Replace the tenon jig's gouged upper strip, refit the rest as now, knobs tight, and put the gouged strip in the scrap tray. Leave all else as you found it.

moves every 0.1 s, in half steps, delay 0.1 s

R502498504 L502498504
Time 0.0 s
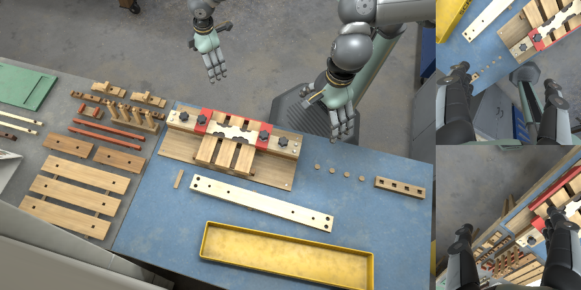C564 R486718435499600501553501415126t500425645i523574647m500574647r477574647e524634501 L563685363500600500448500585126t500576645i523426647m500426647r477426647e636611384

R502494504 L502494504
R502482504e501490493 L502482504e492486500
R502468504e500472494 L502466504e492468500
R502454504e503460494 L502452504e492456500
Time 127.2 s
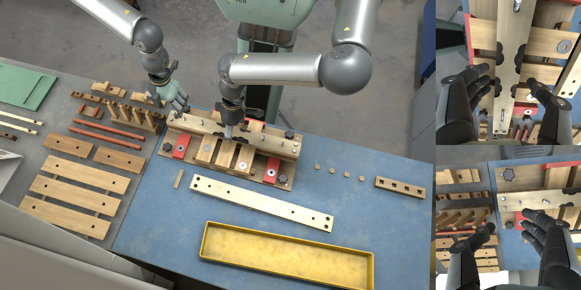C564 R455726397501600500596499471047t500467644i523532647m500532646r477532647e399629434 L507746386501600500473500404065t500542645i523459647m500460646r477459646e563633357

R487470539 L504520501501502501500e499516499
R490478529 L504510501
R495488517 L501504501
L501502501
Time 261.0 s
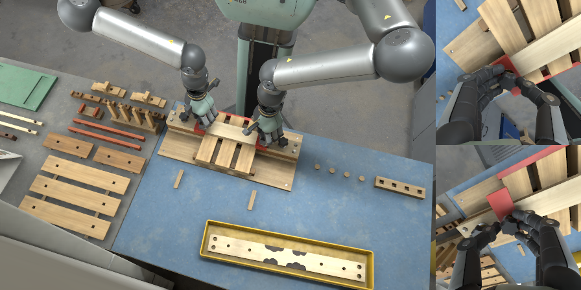C564 R481741393500600500574500432028t500479645i523515645m500525647r477518645e417638409 L533741378500600501450500586028t500522645i523484645m500476647r477484646e585621355

R504500501500608500500e500512500 L504500498499608499500
R503498500500566500500 L503500497499566499500
R503498500500526500500 L501500499500526500500
hold
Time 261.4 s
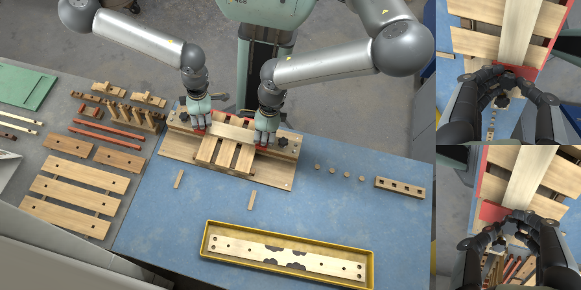C564 R481741394500600500510500401028t500479645i523515645m500525647r477518645e416640410 L533741378500600500520500598028t500522645i523484645m500476647r477484646e583619356

hold
R501498499500492500500t500507498m500493499 L501500499500492500500t500493498m500507499
R501498499500486500500t500502500m500498500 L501500499500486500500t500498499m500502499
R501498499500488500500t500499500m500501500 L501500499499486501500t500501500m500499500
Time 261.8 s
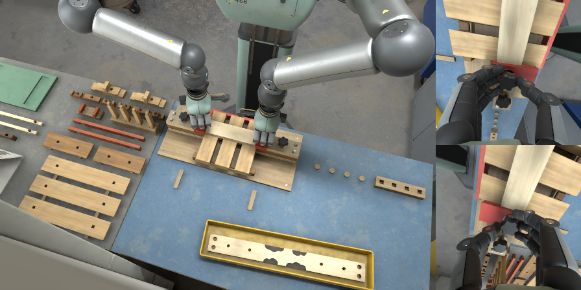C564 R481741394500600500510500401028t500479645i523515645m500525647r477518645e416640410 L533741378500600500520500598028t500522645i523484645m500476647r477484646e583619356

R501500499500484500500i500501500r500501500 L503500500499482501500i500499500r500499500
R503500500500446500500t500500499i500502500m500501500r500502500 L503500500500446500500i500498500m500499500r500498500
R501498501500404500500t500500499m500502500e507488495 L500498500500406500500t500501500m500499500
R500498500500386500500t500498499i500504500m500503500r500504500 L500498500499386501500t500503500i500496500m500497500r500496500
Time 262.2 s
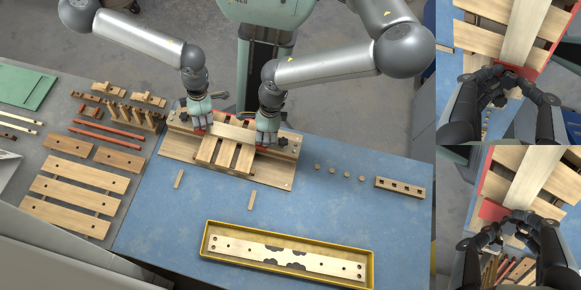C564 R481741393500600500531500405032t500476645i523516645m500526647r477518646e416640410 L533741378500600500498500600031t500524645i523484645m500475647r477483646e585620356

R501498501499384499500t500495500i500508501m500504500r500506501 L499500501499382501500t500505500i500492501m500495500r500492501e510516495
R500500503499384499500t500495500i500508501m500502500r500506501e504484498 L499500501499384501500t500504499i500492501m500497500r500492501
R500498503500382500500i500507501r500505501 L500498503500382500500t500503499i500493501m500499500
R501498501500384500500t500498500m500498500 L503498503500384500500t500501499m500501499r500496500
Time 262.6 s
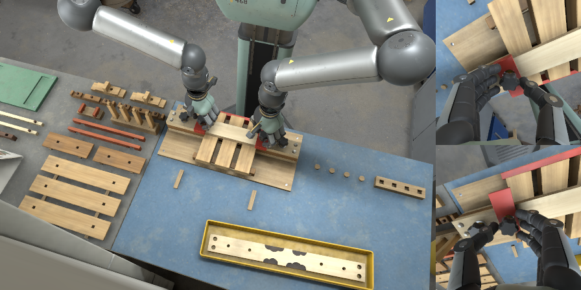C564 R481741393500600500592500462039t500473645i523522646m500529647r477524646e417636409 L533741378500600500423500564039t500529645i523477646m500471647r477477646e587623355

R503500503500382500500r500502500e505488497 L501498501499384501500t500499500
R500498503500384500500 L500500503499384501500t500499500
R500498503500384500500e505484497 L500498503500384500500e505516497
R501498501500384497500 L500498503500384500500
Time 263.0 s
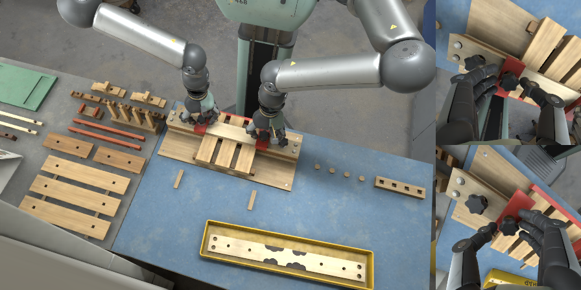C564 R481741393500600500588500547039t500471645i523526646m500527647r477526647e419633408 L533741378500600500402500482039t500529645i523474647m500473646r477473646e590628354

R501500501500382497500e507484498 L501500501499382501500
R500500503500382500500 L500500503499382501500
R500498503500384500500 L500498503500384500500e501514499
R501498501499382499500 L501498501500384500500
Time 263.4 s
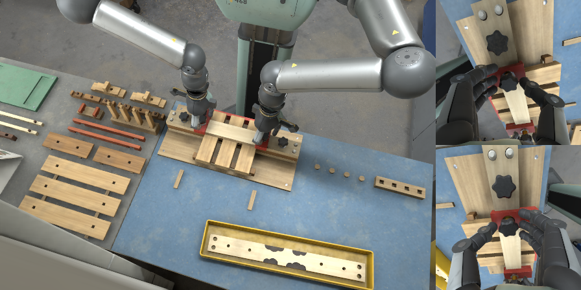C564 R481741393500600500521500598039t500471645i523526646m500527647r477527646e420630408 L533741378500600500450500413039t500529645i523473647m500473646r477473646e591632353

R501498501499384499500e508484497 L501498501499384501500
R500498503500384500500 L500500503499384501500
R500498503500384500500 L500498503500384500500e504514498
R500500503499384499500 L501500501500384500500
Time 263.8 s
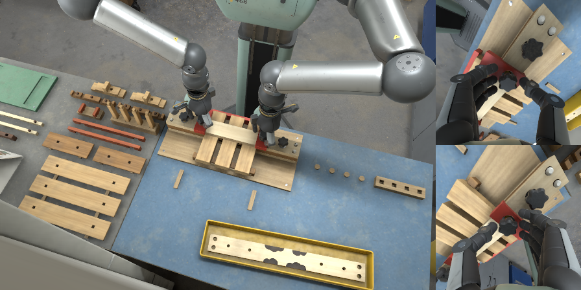C564 R481741393500600500438500578039t500471645i523526646m500527647r477527646e422626407 L533741378500600500535500406039t500529645i523473647m500473646r477473646e593635353

R501498501500384497500e510484498 L500498500499384501500
R501498501500384500500e499502499 L500498503499384501500
R501498501500382500500 L502500504499384501500e500506500
R500500503501384499500 L500500503500386500500e494490500
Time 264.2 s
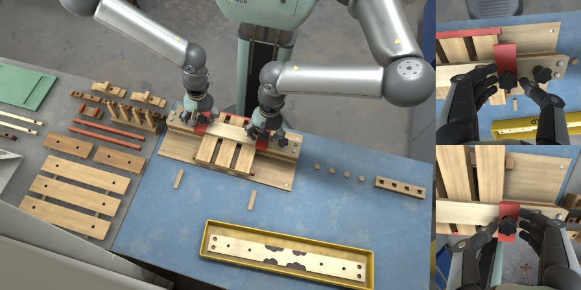C564 R481741393500600500400500503039t500471645i523526646m500527647r477527646e423624407 L533741378500600500594500467039t500529645i523473647m500473646r477473646e594639352

R500498503499382499500 L499498501501384501500e496488502
R500500503499384499500 L500498503499382501500
R500498503500394500500 L503498503499392501500
R501498501500432500500 L501498501499432501500
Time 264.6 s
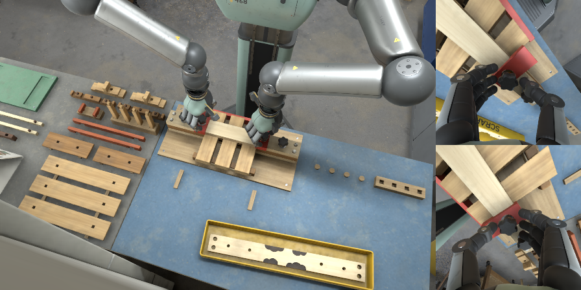C564 R481741393500600500434500425039t500471645i523526646m500527647r477527646e425622406 L533741378500600500586500551039t500529645i523473647m500473646r477473646e593638352

hold
R500500503500496500500 L500500503500496500500
hold
R500498503500502500500t500501500i500499500m500497499r500499500 L500498503500502500500t500499500i500502500m500501500r500501500
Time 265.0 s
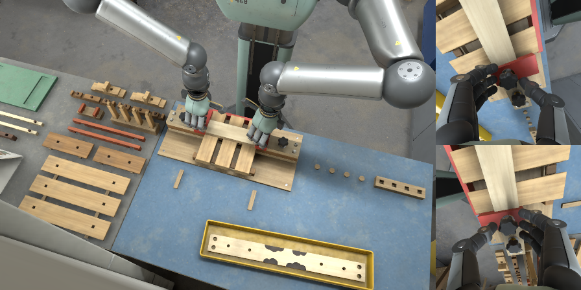C564 R481741393500600500459500409039t500471645i523526646m500527647r477527646e426621406 L533741377500600500567500574039t500529645i523473647m500473646r477473646e594639352

R501498501500508500500t500505500i500496500m500494499r500495500 L500498503500508500500t500495500i500505500m500505500r500505500
R501498501500512500500t500508500i500492501m500494500r500492500 L500498503500512500500t500492500m500508500r500508500
R500498503500512500500t500510500i500496500r500495500 L500500503500512500500t500490500i500505500m500510500r500506500
R500498503500510500500t500505500i500496500m500501500r500495500 L501500501500510500500t500495500i500505500m500499500r500505500
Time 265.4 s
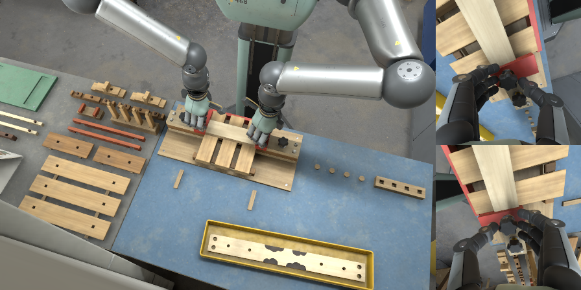C564 R481741393500600500455500411032t500474645i523523646m500523646r477523647e425622406 L533741378500600500570500571032t500526645i523477647m500476646r477477646e594639352

R500500503500508500500t500501500i500499500m500499500r500499500 L501498501500508500500t500501500i500505500r500505500
R500500500500514500500t500513495i500493498m500491497r500494498 L500500503500514500500t500493497i500502499m500505498r500502499
R500500500500552500500t500526488i500487495m500483494r500488495 L499500501500552500500t500480492i500508497m500514496r500508497e497490500
R500500500500592500500t500535481i500482493m500478492r500483493 L501500501500592500500t500468484i500514494m500521494r500514494
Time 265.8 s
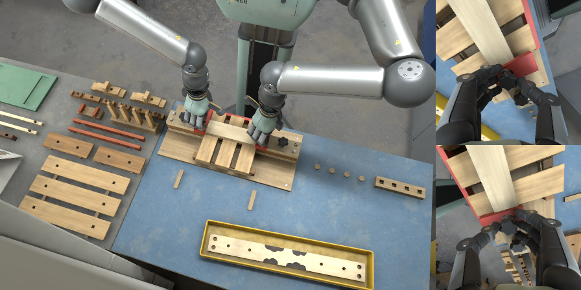C564 R481741393500600500448500415030t500477645i523519646m500524647r477519646e425622406 L533741378500600500576500565031t500524645i523482646m500475647r477482646e594639352

R499498499499612501500t500533482e493514502 L500498500499612499500t500466482i500515494m500523493r500515494
R497498497500616503500t500532483i500491497m500474491r500491497 L497498500499616499500m500525492
R494498497500618503500m500473490r500496499 L494498500501616499500i500508497m500530489r500505499e492480500
R493498499499618501500m500472490r500499500 L493496502501616499500i500504499m500532488r500501501
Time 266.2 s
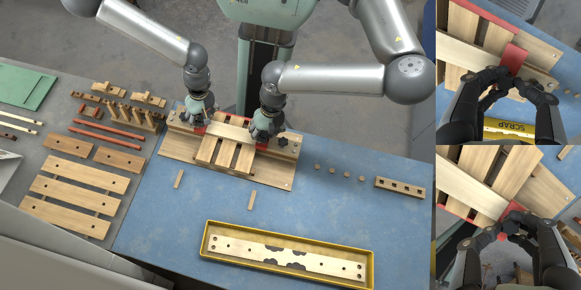C564 R482741394500600500403500474027t500481644i523510643m500525647r477503640e423625406 L534741378500600499600500494026t500517643i523493642m500473647r477495641e593636353

R492498500499618501500 L493496505500616497500t500471484i500501500r500500501
R492498503500618500500e488512508 L493498507500616497500t500472485i500498502r500499501e483482501
R492498503500616500500 L495498509500616497500t500474486i500496502m500531489r500498501e482480502
R492498506499618501500 L496498510500618497500t500475487e489482501
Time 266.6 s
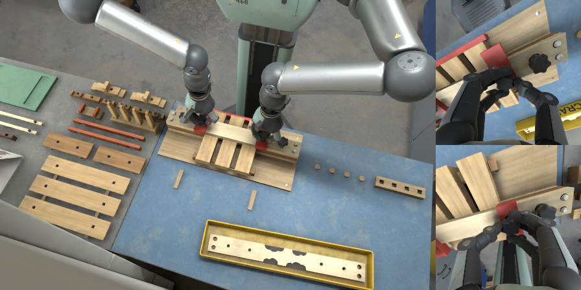C564 R482741393500600500418500558026t500481644i523509643m500525647r477502640e421629407 L534741377500600500560500420026t500517643i523496641m500473647r477496642e592632353

R492498506500618503500 L501498511500618497500t500476488i500496502m500530490r500497501e487484502
R493498507501618501500 L502498513500618497500t500477489m500529490e487482502
R495498509500618500500t500530484r500499500 L503498511500618497500r500497501e490482502
R496498510500618503500 L506498511500616497500t500477489m500528490r500497501e489484503
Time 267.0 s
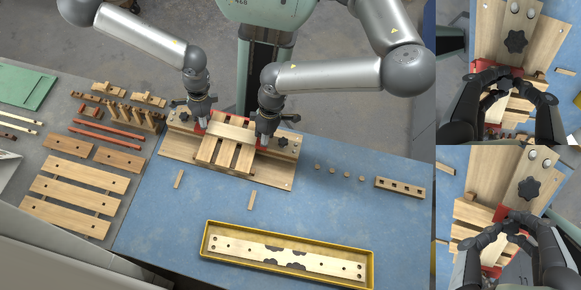C564 R482742392500600500492500600026t500482643i523509643m500525647r477502640e420632408 L533741376499600500477500403026t500517643i523494642m500473647r477495642e589628353

R498498511500618503500t500529485i500494498 L508498509499618499500t500478490i500497501m500527491r500497501e488482505
R499498510501616501500 L509498508499616499500t500478490e492482503
R502498510501616501500t500528486i500495498 L510498506499616499500t500479490i500496501m500526491e493484505
R502498510501618501500 L512498505500618497500e493482505
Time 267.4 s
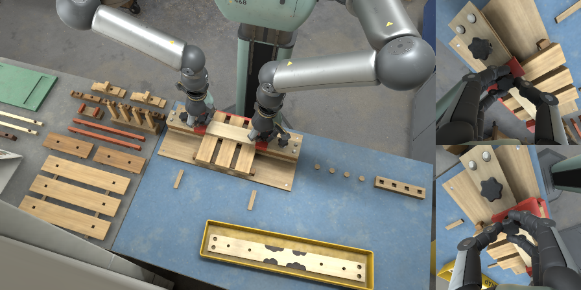C564 R481742392500600500571500571026t500482644i523509643m500526647r477502640e418635409 L532741377500600500411500454026t500518644i523494643m500474647r477493643e587624354

R503498508500616503500t500526487i500495498m500472490r500501500 L513498504500618497500e493482505
R505498507500616503500 L511498502501616499500e503498500
R506498505501618501500i500496499m500472490r500499500 L511498499500616500500e510508498
R507498504500614500500 L513498498500610500500t500477489i500499500
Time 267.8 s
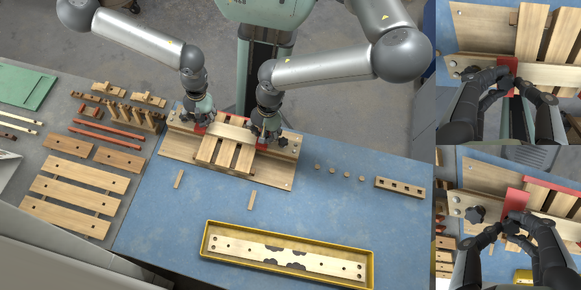C564 R480742393500600500600500492027t500482643i523509643m500526647r477503640e417638409 L532741378500600501408500539026t500518644i523492643m500474647r477493643e585622355

R504498501500496500500 L504500501500496500500e501502499
Rt500527487m500469489r500497499 L503500500500450500500t500476489i500501500m500526491e499504499
Lt500477489r500501500
hold
